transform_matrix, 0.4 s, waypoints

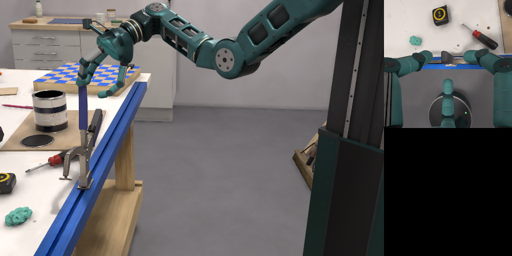R 305 -551 1135, 51 -28 -81, -85 -26 -45, 54, tips 0 -35 152, 31 18 152, -31 18 152. Camera 871 416 1440, -64 -68 -36, -73 68 2
matrix: 0.084 -0.854 0.514 0.305 -0.922 -0.262 -0.284 -0.551 0.377 -0.450 -0.810 1.135; gripper: 0.054; thumb: 0.000 -0.035 0.152; index: 0.031 0.018 0.152; middle: -0.031 0.018 0.152

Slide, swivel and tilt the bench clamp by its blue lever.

matrix: 0.085 -0.854 0.513 0.320 -0.922 -0.262 -0.284 -0.557 0.377 -0.449 -0.810 1.097; gripper: 0.041; thumb: 0.000 -0.028 0.152; index: 0.024 0.014 0.152; middle: -0.024 0.014 0.152
